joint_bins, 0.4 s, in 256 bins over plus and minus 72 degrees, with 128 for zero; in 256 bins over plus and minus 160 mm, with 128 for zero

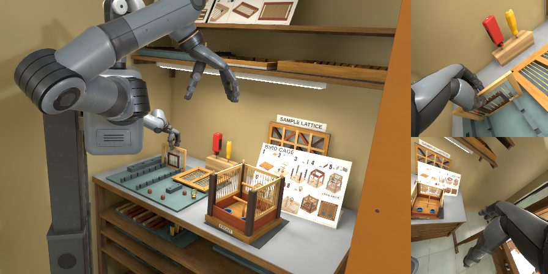R joints 98 139 -52 139 -58 82 -149, 301 -241 1440, 0 0 -100, 100 0 0, 96, tips 17 -13 122, 29 106 123, 6 107 125, -18 107 121. L joints -41 63 10 93 35 -29 51, 332 691 981, 5 3 -100, -77 -64 -6, 9, tips 17 -34 123, 25 -60 124, 6 -59 125, -13 -40 67. Torso joints 857. Camera 94 -1092 1588, 22 93 -29, 98 -21 6

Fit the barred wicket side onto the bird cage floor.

128 128 128 128 128 128 128 255 128 128 128 128 128 128 128 128 128 128 128 128 128 128 128 128 128 128 128 8 128 128 128 128 133 128 128 129 128 128 128 128 128
